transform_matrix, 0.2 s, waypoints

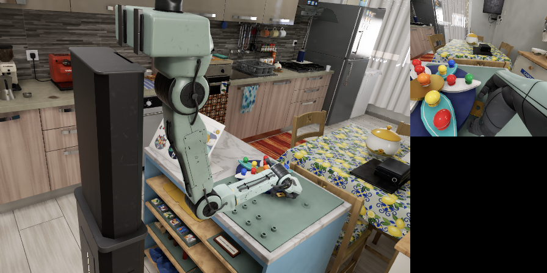R 688 48 29, 15 43 -89, 96 -29 2, 38, tips 19 16 148, 19 94 150, 8 52 88, -13 48 80. Base. Camera -307 -633 812, 55 72 -43, 82 -56 11
matrix: 0.251 0.956 0.152 0.688 0.854 -0.292 0.430 0.048 0.455 0.022 -0.890 0.029; gripper: 0.038; thumb: 0.019 0.016 0.148; index: 0.019 0.094 0.150; middle: 0.008 0.052 0.088; ring: -0.013 0.048 0.080
base: 0.000 0.000 0.000

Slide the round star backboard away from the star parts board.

matrix: 0.251 0.956 0.153 0.688 0.854 -0.293 0.429 0.048 0.455 0.023 -0.890 0.026; gripper: 0.034; thumb: 0.020 0.019 0.149; index: 0.019 0.093 0.150; middle: 0.008 0.052 0.090; ring: -0.014 0.048 0.080
